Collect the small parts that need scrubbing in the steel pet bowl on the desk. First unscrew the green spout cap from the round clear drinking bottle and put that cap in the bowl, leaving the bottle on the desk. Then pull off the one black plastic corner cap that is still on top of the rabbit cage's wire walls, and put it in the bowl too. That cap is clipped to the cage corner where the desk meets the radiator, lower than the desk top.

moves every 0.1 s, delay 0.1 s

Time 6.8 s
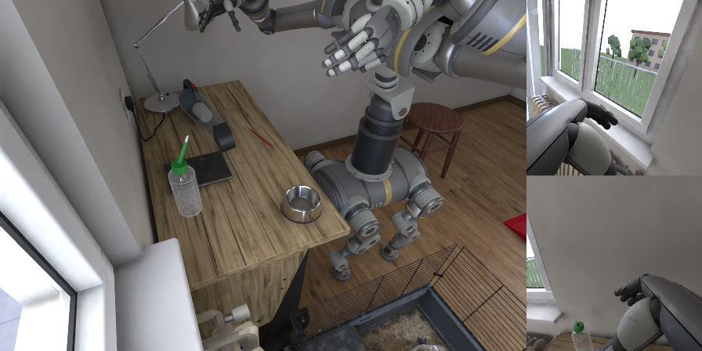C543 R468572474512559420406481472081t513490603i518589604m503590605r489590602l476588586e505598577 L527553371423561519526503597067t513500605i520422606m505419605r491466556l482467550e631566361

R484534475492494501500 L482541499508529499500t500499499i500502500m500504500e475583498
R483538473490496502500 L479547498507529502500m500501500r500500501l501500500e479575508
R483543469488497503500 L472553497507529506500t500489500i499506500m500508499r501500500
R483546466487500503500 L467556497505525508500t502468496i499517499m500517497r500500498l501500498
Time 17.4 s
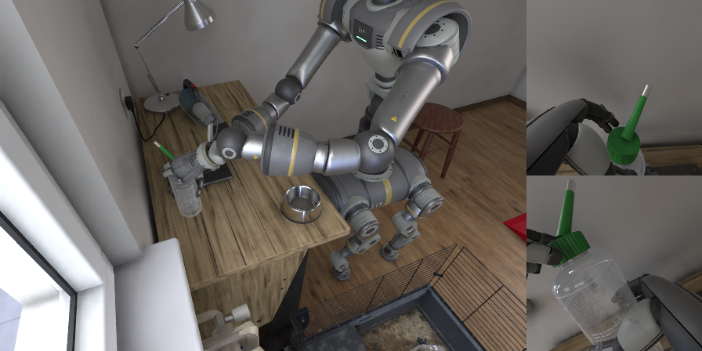C543 R444657398495531405400500506058t513505604i517575605m503576605r489577602l477574592e522628493 L444631398466571562587499548057t512496604i520426605m505426605r492466555l482468550e558603380

Rl502496501
L500500501500502500500
hold
Lt500498500i500501500
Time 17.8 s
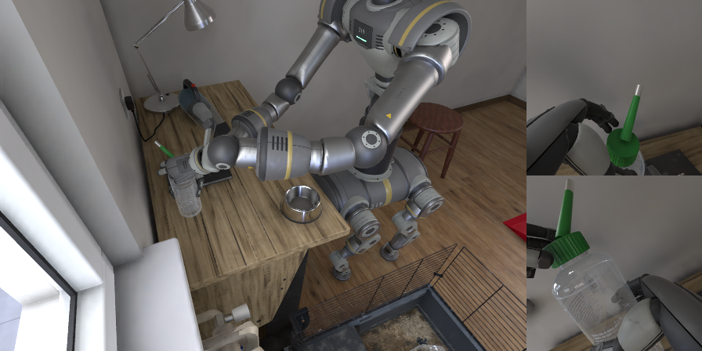C543 R444657398495531405400500506058t513505604i517575605m503576605r489577602l477575592e522628493 L444631398473571565592500538057t512496604i520426605m505426605r492466555l482468550e556603382

L499501501t500494500i500505500m500504500
L498501502t500493500i500506500m500505500
Lt500494500i500506500m500505500
L499500501t500495500i500505500m500505500
Lt500496500i500505500m500505500
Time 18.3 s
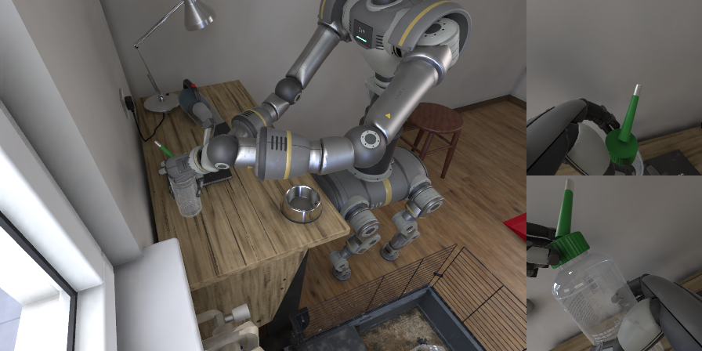C543 R444657398495531405400500506058t513505604i517575605m503576605r489577602l477575592e522628493 L443631398473571565592500538045t512489604i520433605m505431605r492466555l482468550e555603382

L499500500t500496500i500505500m500505500
Rt500554480r501490500l501497501 L498500500500499500500t500501500i500505500m500505500
L498500499i500505500m500505500
Li500499500m500505500
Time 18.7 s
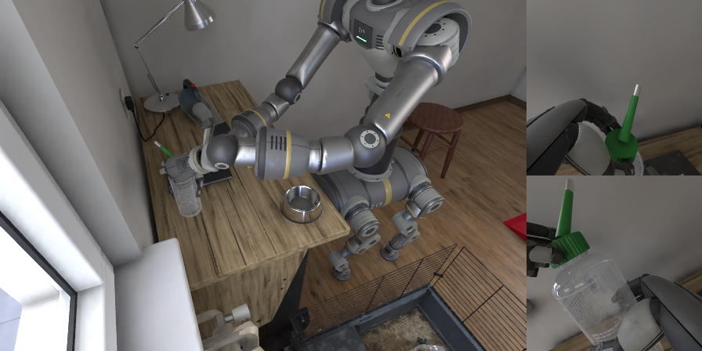C543 R444657398495531405400500506058t513505604i517575605m503576605r489577602l477575592e522628493 L443631398473571565592500539038t512488604i520438605m505437605r492466555l482468550e555603382

L499500500m500505500
Li500501500m501500500
L499500500500499500500t501490500i499505500m500503499r500500499
L500501500500493500500t502483498i499509499m500505498r500500497l501499498
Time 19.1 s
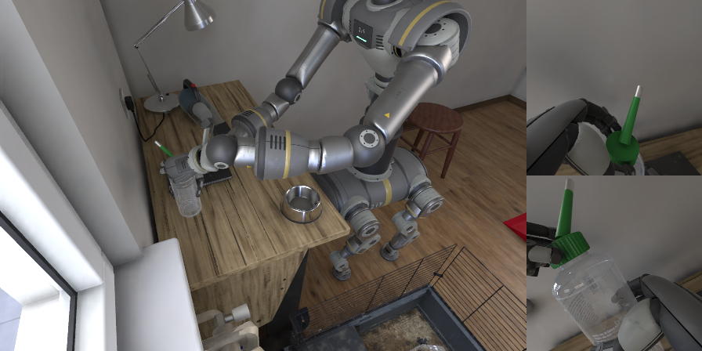C543 R444657398495531405400500506058t513505604i517575605m503576605r489577602l477575592e522628494 L443631398473571565592500539039t512490604i520438605m506440605r492466555l482468550e555603382

L502501500500485499500t502479497i499509498m499508497
L503501500500479499500i499509498m499509497
L502501501500476500500t502478496i499510498r500500498l500500498
L502501502500473500500m500509497r500500498
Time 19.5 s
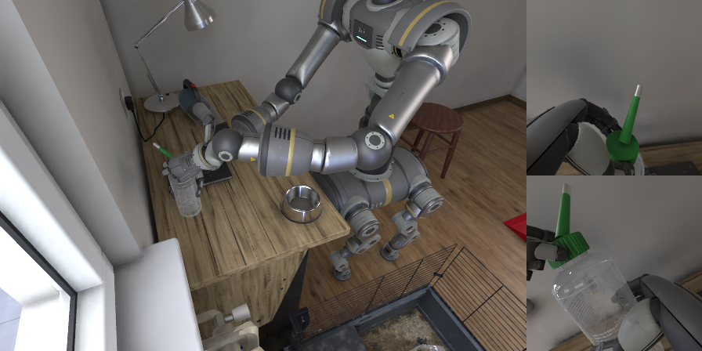C543 R444657398495531405400500506058t513505604i517575605m503576605r489577602l477575592e522628494 L443631398459571557581499559035t512488604i520440605m505441605r492466553l482467548e559604379

L502501502500468500500r500500498l500500498
L502501502500462499500r500500498l500499498
L502501502500455500500e480518530
L502501503500450500500r500500498l500499498
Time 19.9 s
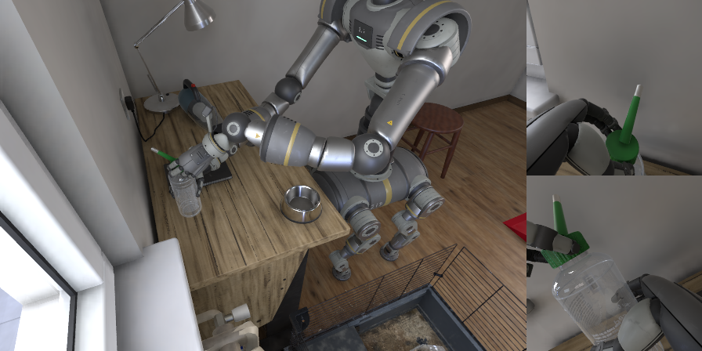C543 R444657398495531405400500505058t513505604i517575605m503576605r489577602l477575592e522628494 L444631398437571531544499590035t512488604i520441605m505441605r492466550l482466545e557612387

L502501505499448500500
L501501506499450499500e456495553
L500502505500455499500r500499499l500499499e457484553
L499502504500461499500e462479551
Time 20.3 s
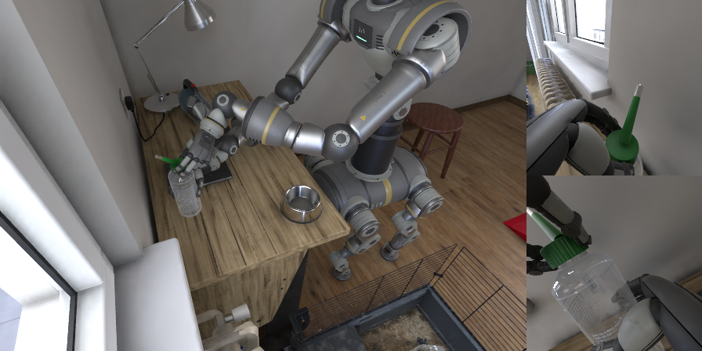C543 R444657398495531405400500505058t513505604i517575605m503576605r489577602l477575592e522628493 L444630399431571482474500597035t511488604i520441605m505441605r492466549l482466544e541611408

L500502504500468498500e468475547
L500502503500478498500e477476534
L500502501500489499500t504479495r500499499
hold
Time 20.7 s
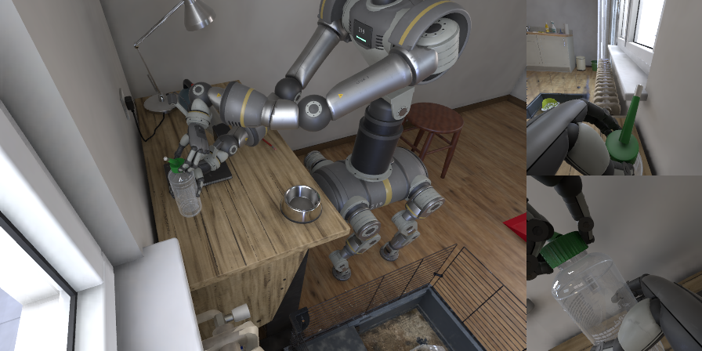C543 R444657398495531405400500505058t513505604i517575605m503576605r489577602l477575592e522628493 L444630399444571457439500579035t511488604i520441605m505440605r492465548l482465543e531603422

hold
hold
Lt501488499i499505499m500505499
L499501500t500499500i500501500m500501500
Rt500553480i500469495l501498501 L499501501t500501500i500499500m500499500e499496497
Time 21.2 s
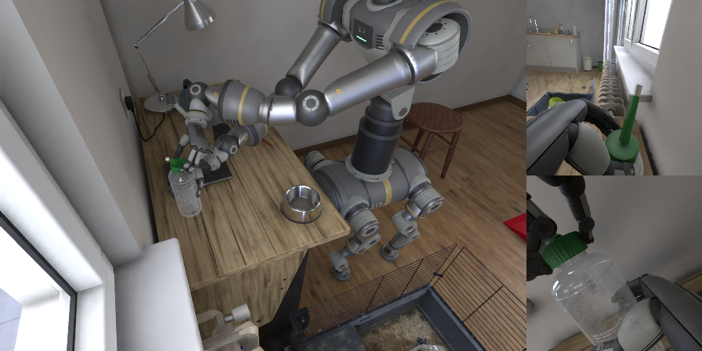C543 R444657398495531405400500506058t513505604i517575605m503576605r489577602l477575592e522628493 L445630399444571456438500578036t512489604i520440606m506440605r492464547l482465543e531602422

Le499496497
L499501500t501500500i500499500m500499500
L498501500500503500500t500501500i500499500m500499500
L499501499500512501500t500504500i500495500m500495500
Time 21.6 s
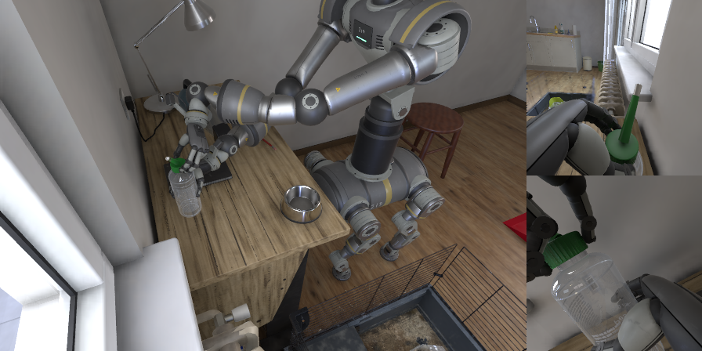C543 R444657398495531405400500506058t512505604i518575605m503576605r489577602l477575592e522628494 L444630399444571457439500579039t512490604i520438606m506438605r492465547l482465543e531602421

L500501497499522503500t500507500i500489500m500489500r500500503l501502502
L502501495498532505500t500507500i500488499m500486499r500501503l500501502
L501501495498539506500t500504500i500492499m500492500r500501506l500501504
L501501495499545507500t501500500i500497500l500501502
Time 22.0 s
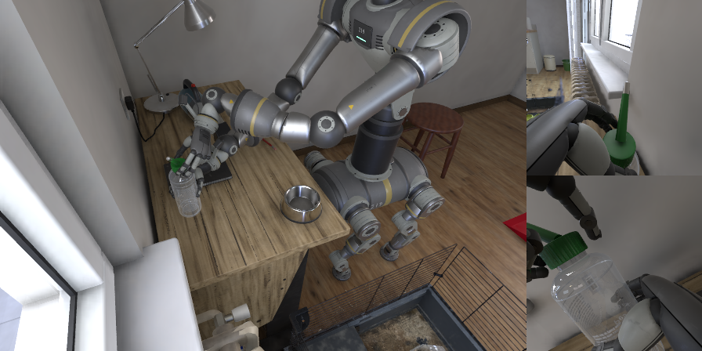C543 R444657398495531405400500506058t512505604i518575605m503576605r490577602l477576591e522628494 L444631399427566484478500598058t512496604i520427605m506425605r492465551l482466545e544612402

L500500495500549508500r500501504l501502503e550504444
L499500495502549508500t500499500m500501500l501501503e545492450
L498500495503546507500r500500502l500500503e534484460
L498500496503538506500l500500501e520479471
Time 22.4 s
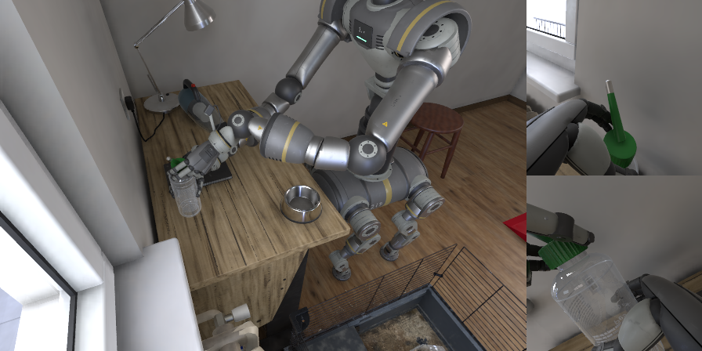C543 R444657398495531405400500506058t512505604i518575605m503576605r490578602l477576591e522628494 L444631399428559537546499589057t513496604i520426606m506426605r492466555l482467549e562610381

L498500497504531505500l500500501e508473478
L497499498504524504500
Rt502553480r501490500l499497501 L498499497503517503500
L498500499502513502500
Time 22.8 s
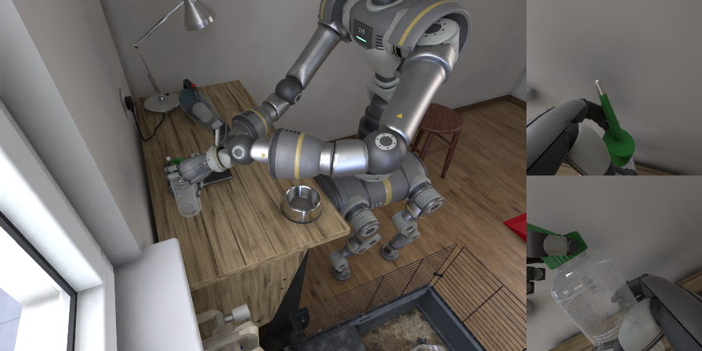C543 R444657398495531405400500506058t512505604i518575605m503576605r490578602l477576591e522628493 L444631399444553564575499566057t512496604i520426606m506426605r492466555l482467550e563599374

L498500497501510501500e491475497
L498499496501508501500e495493501
L499500498501507501500
L499501500501508500500
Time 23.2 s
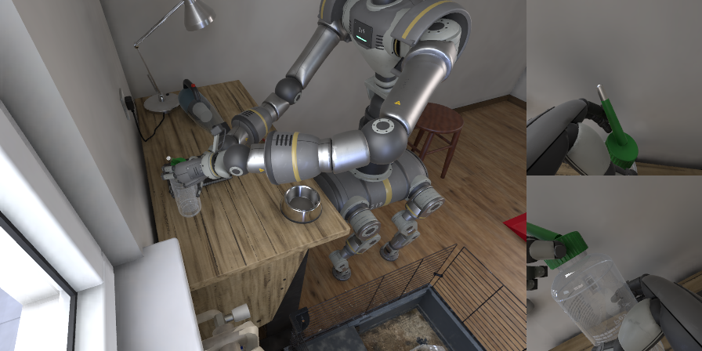C543 R444657398495531405400500506058t512505604i518575605m503576605r490578602l477576592e522628493 L444631398451551571582500557057t512496604i520426606m506426605r492466555l482467550e561595374

L498500500501512500500
L498500500501517501500
L499501500500516501500
hold
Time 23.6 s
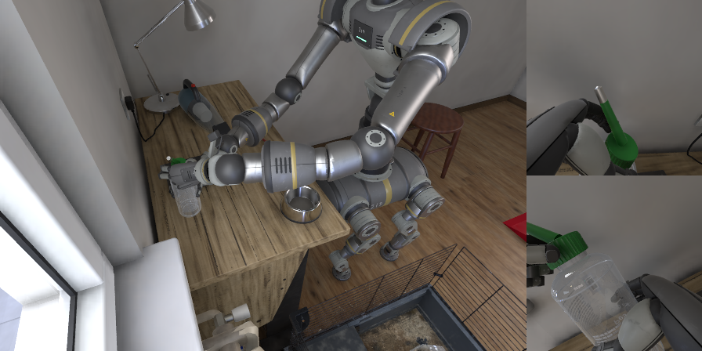C543 R444657398495531405400500506058t512505604i518575605m503576605r490578602l477576592e522628493 L443631398467550580592499539057t512496604i520426606m506426605r492466555l482467550e557603380

L500499500
Rt503553480l500498501 L500499500500500500500
hold
hold
Lt500495500i500503499m500504500
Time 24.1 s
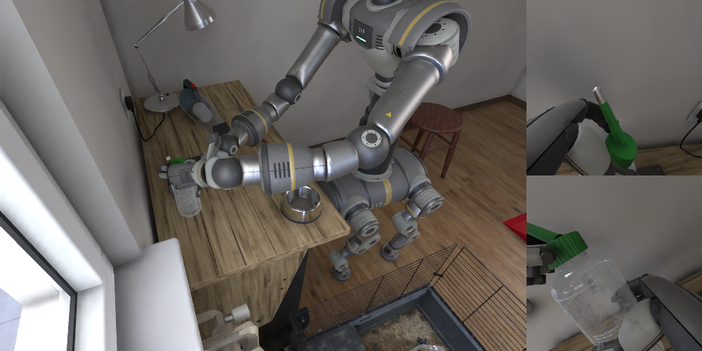C543 R444657398495531405400500506058t512505604i518575605m504576605r490578602l477576591e522628494 L444631398468550580593500537057t512496604i520426606m506426605r492466555l482467550e557603381

L500500501t500494500i500504499m500505500
Lt500494500i500505500m500505500
Lt500495500i500506500m500505500
L499501499500499500500t500495500m500505500
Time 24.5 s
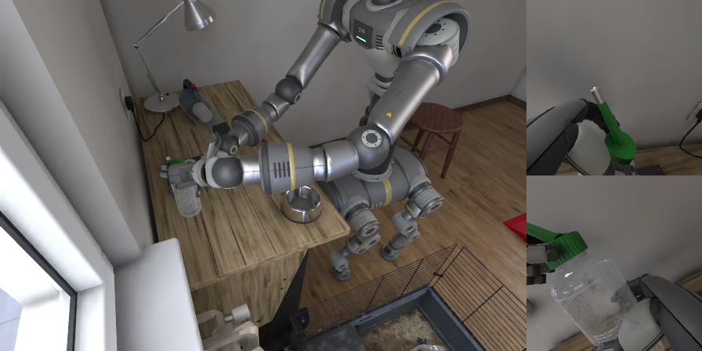C543 R444657398495531405400500506058t512505604i518575605m504576605r490578602l477576591e522628493 L444631398468550580593500537045t513489604i520432605m506432605r492466555l482467550e557603381

Li500505500m500505500
L498500499t500501500i500505500m500505500
L498500499i500505500m500505500
Li500504500m500505500
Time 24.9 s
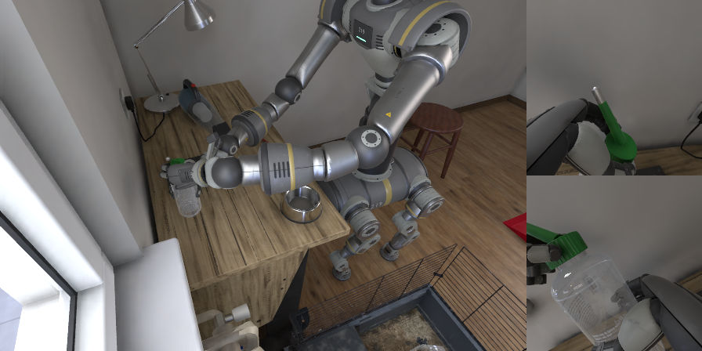C543 R444657398495531405400500506058t512505604i518575605m503576605r490578602l477576591e522628493 L443631398467550580592500538040t513490604i520438605m506438605r492466555l482467550e556603381

L499500500500499500500i500504500m500505500
Li500504500m500499500
Rt504553480l501497501 L500500500500498500500i500504500m500499500
L501501500500491500500t500495500i500501500m500502499
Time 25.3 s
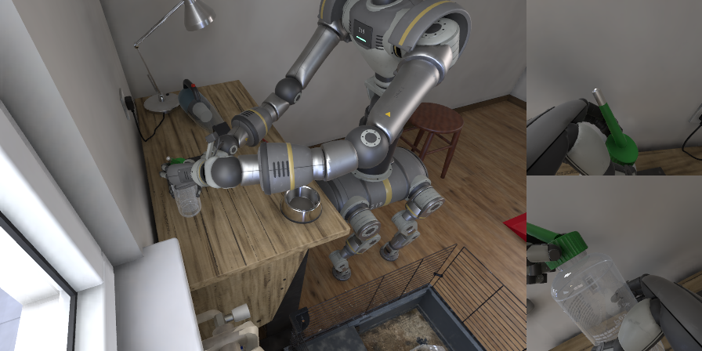C543 R444657398495531405400500506058t512505604i518575605m504576605r490578602l477576591e522628494 L443631398466550580592500540039t512492604i520441605m506439605r492466555l482467550e557603381

L502501500500484500500t501486499i499504499m499507498r500500498l500500499
L502500500500486500500t501479497i499508498m499510497l501500498
L501500500500490500500t501483498i499507498m500507498r500500497e503477488
L500501500500492499500i499508498m500508498l501500498e499478492
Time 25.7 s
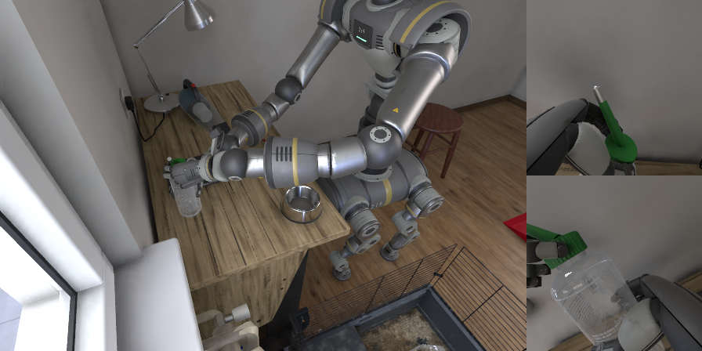C543 R444657398495531405400500506058t513505604i518575605m504576605r490578602l477576591e522628494 L443631398452550572583500556035t512489604i520441605m505441605r492466554l483467548e560596375

L501501499500493499500r500500498l500500498
L502501504501493500500r500500498l500500498
L501501503501491500500r500500498l500500498
L501501500500488500500
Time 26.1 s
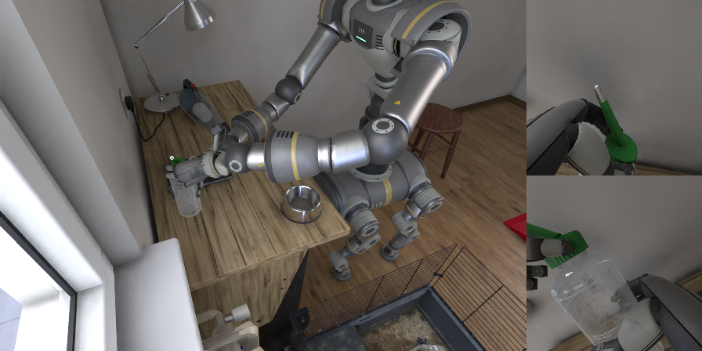C543 R444657398495531405400500506058t513505604i518575605m504576605r490578602l477576591e522628494 L443631399444550566577500564035t512489604i520442605m505441605r492466551l483467546e562596374

L501501499500484500500t503481497i499509498m499510497r500500498l500499498
L502501500500479500500t503479496i498510497r500500498
L503501500500474499500t503478496i498511497m499511496r500500498
L503502501500465499500r499499498l500499499e494537532
